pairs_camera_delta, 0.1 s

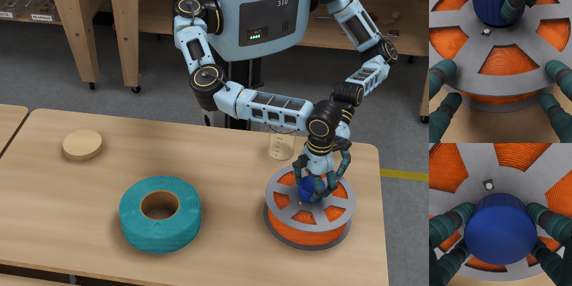R 246 110 1319, 1 74 68, 43 61 -67, 44, tips 19 -30 130, 19 30 131, -19 33 131, -19 -33 131. L 290 66 1413, -36 91 -18, -90 -29 32, 80, tips 19 48 131, 19 -48 131, -19 -48 131, -19 48 131. Base. Camera 1089, -1 -73 -68

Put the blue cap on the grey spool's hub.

R: position x=-1 y=+2 z=+2 rotation rx=+0.3 ry=+23.4 rz=+21.1 grip=-15 thumb thumb_x=-1 thumb_y=+31 thumb_z=-11 index index_x=+2 index_y=-47 index_z=-26 middle middle_x=+2 middle_y=-49 middle_z=-26 ring ring_x=+2 ring_y=+48 ring_z=-24 | L: position x=+0 y=+6 z=+4 rotation rx=+0.0 ry=+0.0 rz=-0.1 grip=+1 thumb thumb_x=+0 thumb_y=+0 thumb_z=+0 index index_x=+0 index_y=-1 index_z=+0 middle middle_x=+0 middle_y=+0 middle_z=+0 ring ring_x=+0 ring_y=+1 ring_z=+0 | base forward=+0 left=+0 turn_left=+0.0
